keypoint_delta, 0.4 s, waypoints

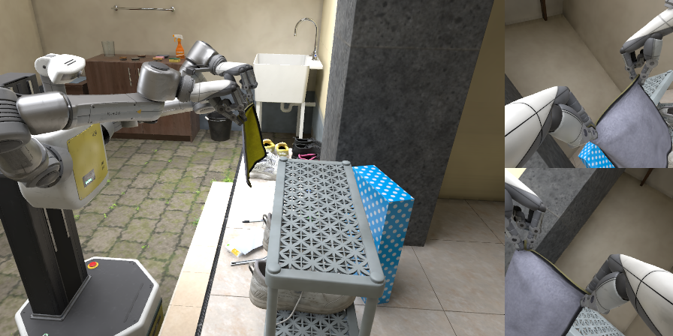R -24 307 909, 57 82 8, 81 -57 11, 0, tips 17 42 135, 18 55 136, 7 48 68, -11 47 60. L -2 308 1089, 47 82 -32, -68 57 47, 0, tips 17 -41 135, 18 -55 135, 7 -48 68, -11 -46 60. Camera 972, 1 45 90, 100 -2 0

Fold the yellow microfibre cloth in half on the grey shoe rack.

R514438435497502498504497499t505537482i507466480m500500500r500500500 L512439434504498500504498501t505464483i507533481m500500500r500501501
